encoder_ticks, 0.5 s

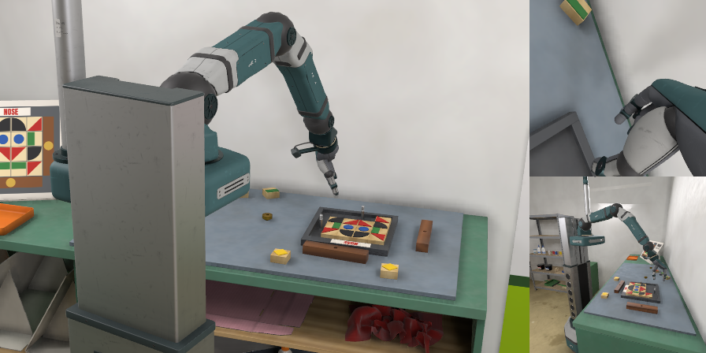R joints 0 69 72 6 -39, 739 -4 91, 4 -38 -93, 84 51 -17, 34, tips 15 13 124, 15 81 125, 6 43 73. Torso joints 810. Base. Camera -1081 -833 821, 82 47 -33, 51 -86 2
2043,2834,2865,2121,1607,34,15,13,124,15,81,125,6,43,73,810,0,0,2048

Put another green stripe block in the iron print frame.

1898,2864,2848,1998,1570,35,14,13,124,15,81,125,6,43,74,810,0,0,2048
